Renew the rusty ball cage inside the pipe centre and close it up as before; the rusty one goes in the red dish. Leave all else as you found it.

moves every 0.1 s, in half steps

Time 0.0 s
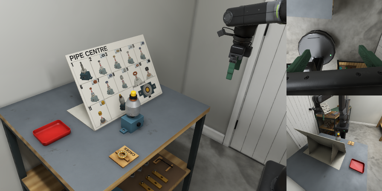C531 R599605475500600500555500584110e617507393

R500498498
B503503498
B510511493
B520522486
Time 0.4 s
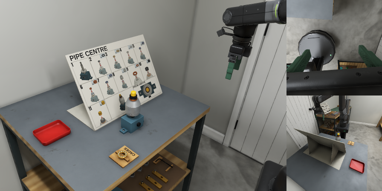C531 R598605474500600500556500583110e615507392

R494500496 B530532479
B537538475
B540542472
B541542472
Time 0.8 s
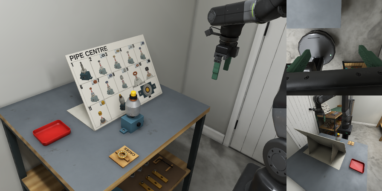C531 R583605472500600500562500579110e597507389

B538540473
B533535477
B525527483
B515516489
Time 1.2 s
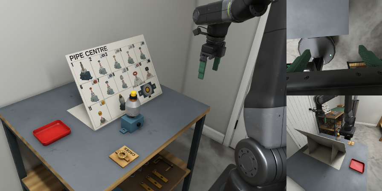C531 R572605471500600500567500575110e579507388

hold
hold
hold
hold
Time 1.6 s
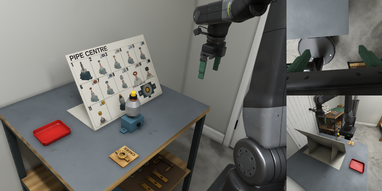C531 R572605471500600500567500574110e577507388

hold
hold
hold
R475498487500500500460
R449496474500500500460
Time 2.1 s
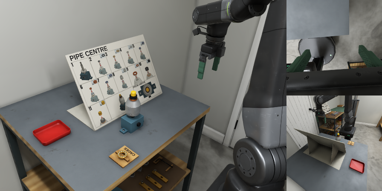C531 R570605471500600500567500574110e577506387

R422494464500500500460
R408494458
R402496454500500500460
R402496454500498500465
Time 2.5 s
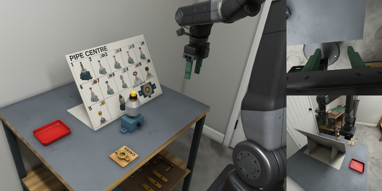C531 R552604462501600500567500574051e574505382

R402494454
R402494454500500502500
R400496455
R400496455
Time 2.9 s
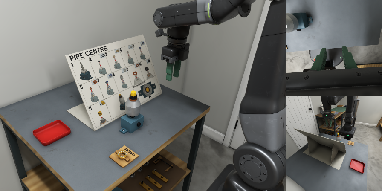C531 R531603453501600500567499574035e570505379

R400494457
R402494456
R402496454
R406496456
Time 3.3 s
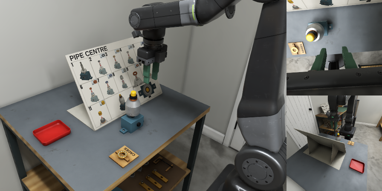C531 R509602443501600500567499574035e563506378

R422496465
R445496474
R471498485
R492498494
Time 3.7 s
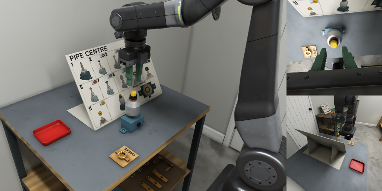C531 R497602438501600500567499574035e558508378

hold
hold
hold
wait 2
R504498500
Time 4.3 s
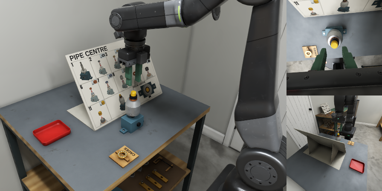C531 R497602438500600500567500575035e558508378

hold
hold
hold
R502514496
R504530496
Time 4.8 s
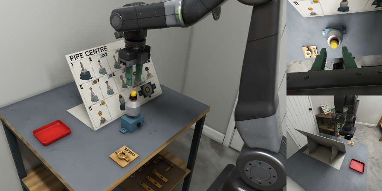C531 R497603437500600500567500574035e558508378

R504540498
R502542498
R502536498
R500526500
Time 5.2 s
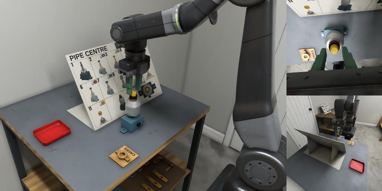C531 R497611437500600500567500575035e555509380

R502514500
hold
R502498498
hold
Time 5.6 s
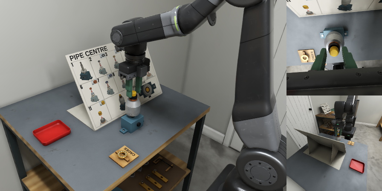C531 R497613437500600500567500574035e554509380

R502498498500498500465
hold
hold
hold
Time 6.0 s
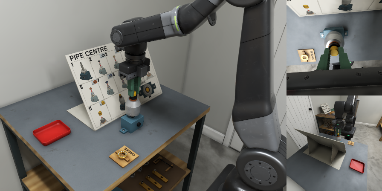C531 R497613437500600500566500575019e554509380

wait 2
R500496500
R500484500
R504470502
R525466513
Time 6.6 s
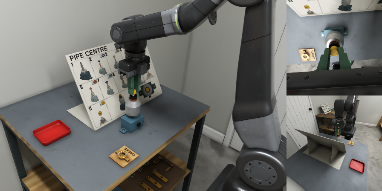C531 R497610437500600500566500575018e555509379

R547476526
R566502539
R576532545
R572562543
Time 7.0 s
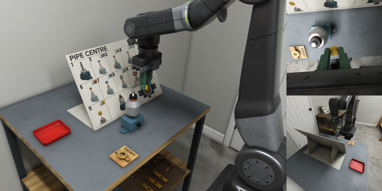C531 R510611445500600500566500575018e560508381

R562578535
R555586532
R558584533
R562580535
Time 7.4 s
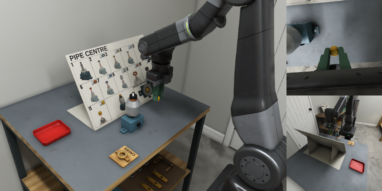C531 R523628453500600499566500575018e557511391

R562576533
R549576524
R531572515
R512556505
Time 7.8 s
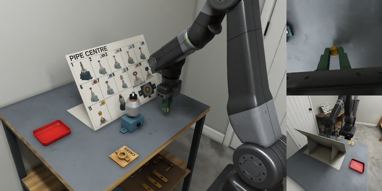C531 R533645459500600500566500575018e554516402

R504534500
R502514498
hold
R500500498
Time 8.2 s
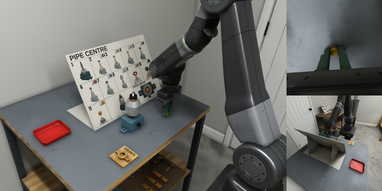C531 R533650459500600500566500575018e552518405

hold
R500500498500500500515
hold
hold
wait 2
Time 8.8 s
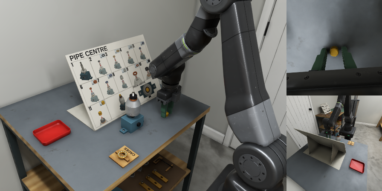C531 R533650459500600500566500575033e552518405

hold
R502494498500502500500
R502474498500506500500
R498450496500512500508
R490432490500522500500
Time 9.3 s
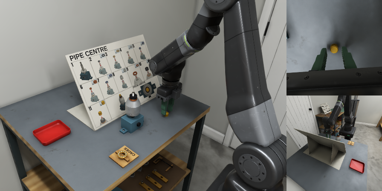C531 R533645459500600500570500572033e554516402

R479426485500532500500
R467432479500536500500
R457442476500538500500
R453450478500538500500
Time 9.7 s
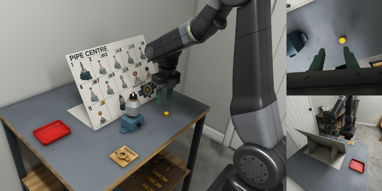C531 R526630455500600500586500552041e558511392

R453452480500536500500
R455450482500536502500
R455448484500538502500
R457446486500538500500
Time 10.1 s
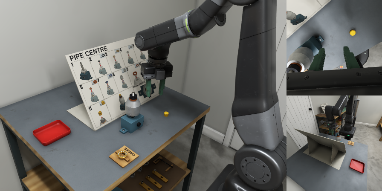C531 R516620451500600500597500526041e558509387

R457448484500538500500
R457450476500536500500
R453458468498536500500
R448474458498536500500
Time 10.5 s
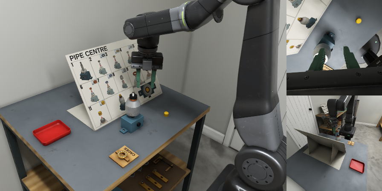C531 R506609447500600500600500499041e558508382

R450492450500536502500
R460510456500528502500
R477526469500518500500
R489536484500508500500
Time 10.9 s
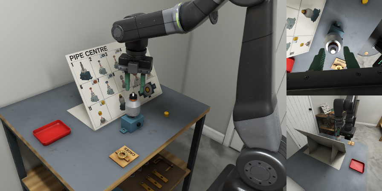C531 R498611438500600500598500478041e555509380

R498534494
R502520498
R502506500
hold
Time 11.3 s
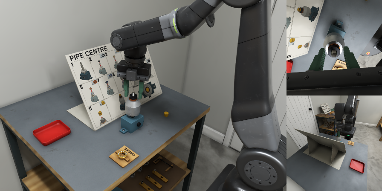C531 R497616437500600500597500477041e553510381

hold
R502498498500500500460
hold
hold
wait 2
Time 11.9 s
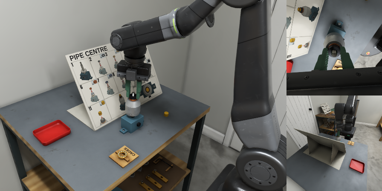C531 R497616437500600500597500477026e553510381

hold
R502500498500494500500
R502498498500454500500
R502498500500412500500
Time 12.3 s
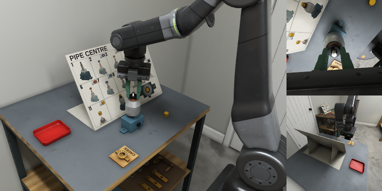C531 R497616437500600500600500499026e553510381

R502498500500390500500
R502496500500386500500
R502496500500388500500
R502496500500388500500
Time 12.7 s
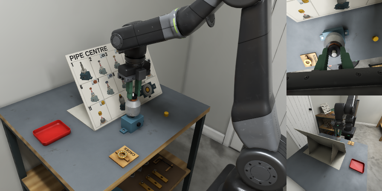C531 R497616437500600500568500573026e553509381

R502496498500388500500
R502496498500388500500
R502496498500388500500
R502496498500388500500
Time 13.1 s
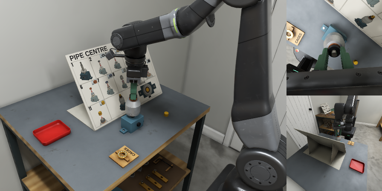C531 R497616437500600500492500600026e553509381

R502496498500388500500
R502496498500388500500
R502496498500388500500
R502496498500388500500
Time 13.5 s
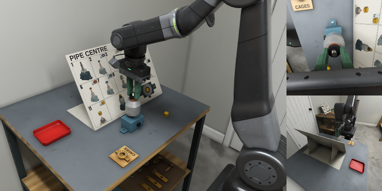C531 R497616438500600500421500561026e553509381

R502496496500388500500
R502496496500388500500
R502496496500388500500
R502496496500388500500
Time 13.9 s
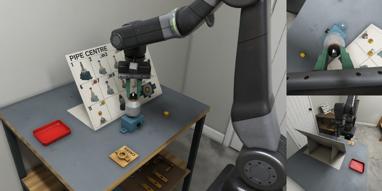C531 R497616438500600500402500482026e553509381

R502496496500390500500
R504496496500396500500
R504496496500434500500
R504496496500476500500
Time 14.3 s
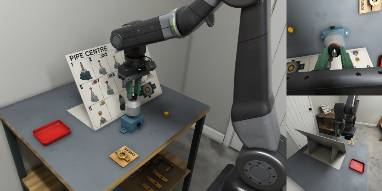C531 R497616438500600500429500430026e553509381

hold
hold
R504496496500500500510
R504496496500500500509
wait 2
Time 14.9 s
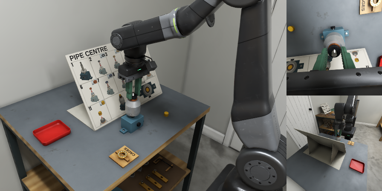C531 R497615437500600500429500429036e553509381

R502498498500510500500
R500500500500548500500
R500500500500588500500
R502498500500608500500
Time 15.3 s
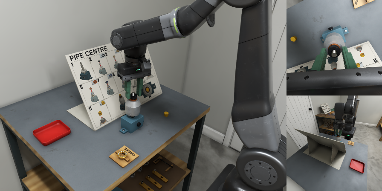C531 R497615437500600500410500457035e553509381

R502498500500612500500
R502500500500612500500
R502500498500612500500
R502500498500614500500
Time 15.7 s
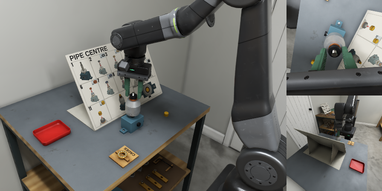C531 R497615437500600500407500538035e553509381

R502498498500614500500
R502498500500612500500
R502498500500612500500
R500500498500612500500
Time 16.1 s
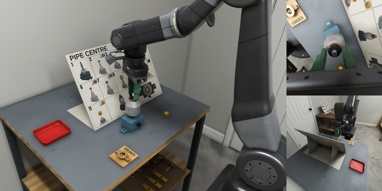C531 R497615437500600500466500594035e553509381

R500500498500612500500
R502498500500612500500
R502498500500612500500
R502500498500612500500
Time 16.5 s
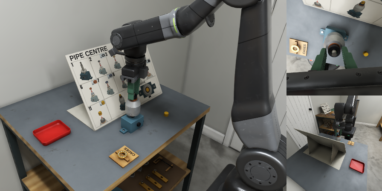C531 R497615437500600500547500588035e553510381

R502500498500612500500
R502498500500614500500
R502498500500614500500
R502500498500612500500
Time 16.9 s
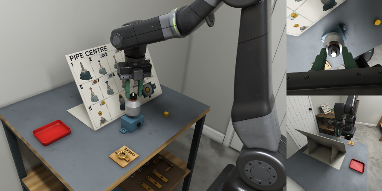C531 R497615437500600500597500524035e553510381

R500500498500612500500
R500498498502612500500
R502498500502612500500
R502498500500612502500
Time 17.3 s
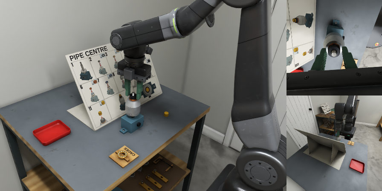C531 R497616437500600500583500444035e553510381

R502500500500612502500
R502500498500612500500
R502500498500612500500
R502498498500612500500
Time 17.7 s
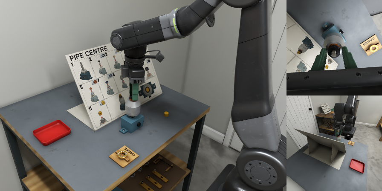C531 R497616437500600500514500401035e553510381

R502498498500606500500
R502498500500566500500
R502500500500524500500
hold
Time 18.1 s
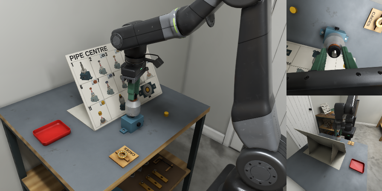C531 R497616437500600500464500407035e553510381

R500498498500500500465
hold
hold
R502500500
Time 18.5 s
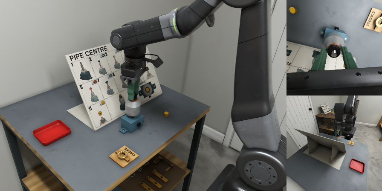C531 R497616437500600500464500407031e553510381

hold
hold
R502500498500492500500
R502498498500454500500
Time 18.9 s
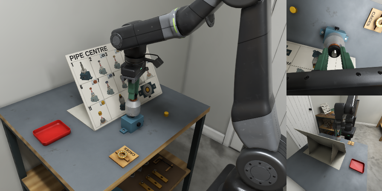C531 R497616437500600500466500406026e553510381

R502498498500412500500
R502498498500392500500
R502496498500388500500
R502496498500386500500
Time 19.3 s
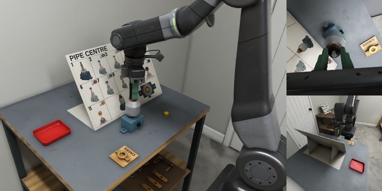C531 R497616437500600500537500407026e553510381

R502496498500386500500
R502496498500388500500
R502496498500388500500
R502496498500388500500
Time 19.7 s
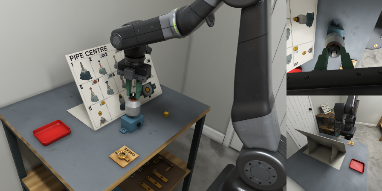C531 R497616438500600500594500466026e553509381

R502496498500388500500
R502496498500388500500
R502496496500388500500
R502496496500386500500
